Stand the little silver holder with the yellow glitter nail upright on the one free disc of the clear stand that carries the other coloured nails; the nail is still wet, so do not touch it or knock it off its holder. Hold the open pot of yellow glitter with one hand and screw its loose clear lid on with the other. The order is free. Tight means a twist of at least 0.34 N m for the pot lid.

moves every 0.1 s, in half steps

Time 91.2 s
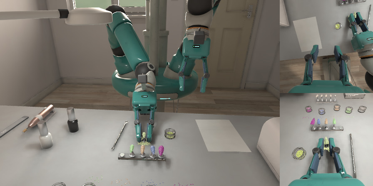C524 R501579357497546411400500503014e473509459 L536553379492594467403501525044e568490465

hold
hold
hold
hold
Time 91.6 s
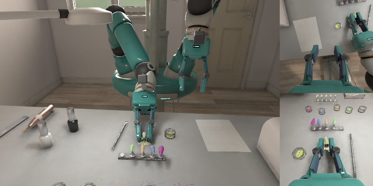C524 R501579357497546411400500503014e473509459 L536553379492594467403501525044e568490465

hold
hold
R501494502
R501488502
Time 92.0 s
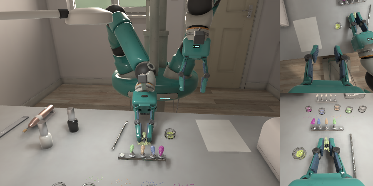C524 R501579357497546411400500503014e473509459 L536553379492594467403501525044e568490465

R498476501502498499500
R496470497503496501500
R489472492505488502500
R482482489509478500500
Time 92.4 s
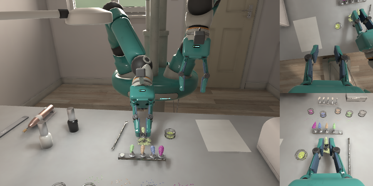C524 R500574356503549413400500497014e471507461 L536553379492594467403501525044e568490465

R473488485509468500500
R471492482510460501500
R475494484505464502500
R478496489503472501500
